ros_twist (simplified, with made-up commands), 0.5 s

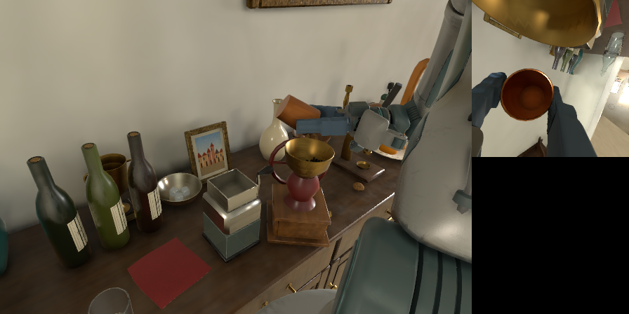R 494 57 345, -2 99 -12, -100 -2 0, 72. Camera -95 128 616, 84 11 -53, 14 -99 2

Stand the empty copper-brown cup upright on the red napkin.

twist: {linear: {x: -0.058, y: 0.081, z: 0.012}, angular: {x: -0.70, y: -0.04, z: 0.07}}
gripper: {position: 0.063}
